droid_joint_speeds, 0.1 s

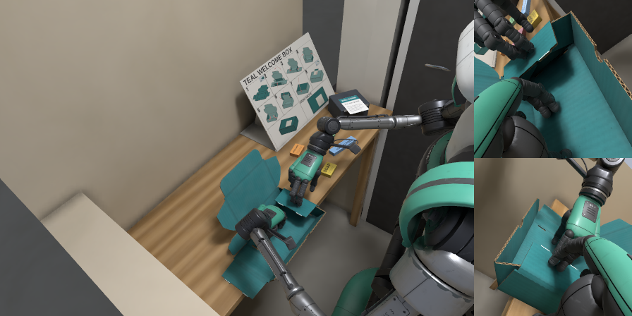R joints 20 31 -38 106 69 -64 -46, 387 -14 74, 2 20 -98, 14 97 20, 65, tips 15 7 124, 23 87 125, 7 87 125, -10 40 66, -21 39 60. L joints 20 35 -33 96 70 -68 -68, 425 121 18, 13 -1 -99, 0 100 -1, 50, tips 15 -14 124, 23 -79 125, 6 -80 126, -10 -40 66, -21 -39 60. Torso joints 330. Base. Camera 108 590 910, 47 -54 -70, -82 -55 -13

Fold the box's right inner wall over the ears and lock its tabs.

[-0.11, 0.02, 0.09, -0.05, 0.25, 0.10, -0.31, 0.31, 0.000, 0.000, 0.000, 0.000, 0.000, 0.000, 0.000, 0.000, 0.000, 0.000, 0.000, 0.000, 0.000, 0.000, 0.000, 0.00, 0.00, 0.00, 0.00, 0.00, 0.00, 0.00, 0.49, 0.000, 0.000, 0.000, 0.000, 0.000, 0.000, 0.000, 0.000, 0.000, 0.000, 0.000, 0.000, 0.000, 0.000, 0.000, 0.000, 0.000, 0.000, 0.00]
